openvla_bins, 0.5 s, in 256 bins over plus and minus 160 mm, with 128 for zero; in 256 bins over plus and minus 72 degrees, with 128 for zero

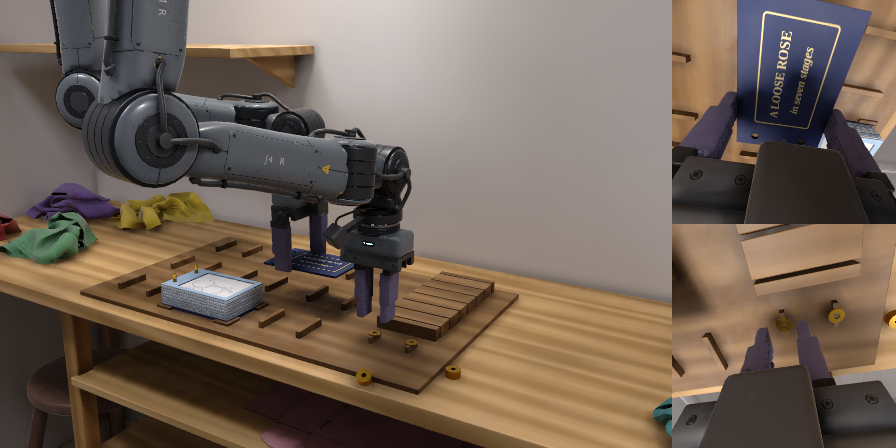R 58 125 1028, 0 96 27, 84 15 -52, 28. L -58 53 1177, 1 97 26, -53 22 -81, 91. Base. Camera 452, 0 -96 -27

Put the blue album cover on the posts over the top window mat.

128 128 128 128 128 128 76 45 131 115 128 128 128 226 128 128 128
